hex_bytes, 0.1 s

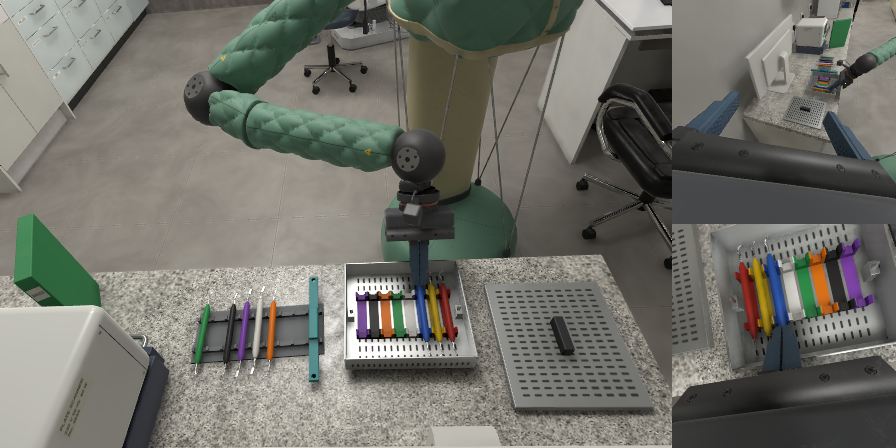R 94 613 411, -1 83 -56, -100 0 2, 0. L 640 199 342, -86 37 -36, -25 31 92, 110. Base. Camera 643, -6 75 66, 100 8 0

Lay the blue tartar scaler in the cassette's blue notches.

7FE804806800800800E7A800800800800800800000800800800
